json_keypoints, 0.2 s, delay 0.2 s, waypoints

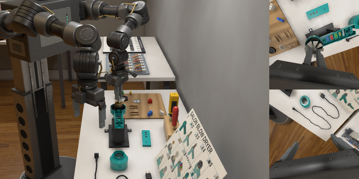R 670 -369 349, 0 0 -100, 100 -5 0, 110. L 480 57 210, 0 0 -100, 4 -100 0, 15. Base. Camera 1305 -1054 900, -50 76 -43, 83 56 2
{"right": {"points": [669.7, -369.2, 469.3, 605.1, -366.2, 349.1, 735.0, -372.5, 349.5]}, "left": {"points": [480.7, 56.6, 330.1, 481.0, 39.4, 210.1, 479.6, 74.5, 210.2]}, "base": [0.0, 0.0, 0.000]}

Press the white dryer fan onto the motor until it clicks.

{"right": {"points": [670.5, -369.2, 468.6, 606.2, -366.9, 348.3, 736.1, -371.7, 348.9]}, "left": {"points": [480.8, 56.9, 318.6, 480.9, 47.2, 198.5, 480.1, 67.2, 198.6]}, "base": [-0.6, 0.0, 0.000]}
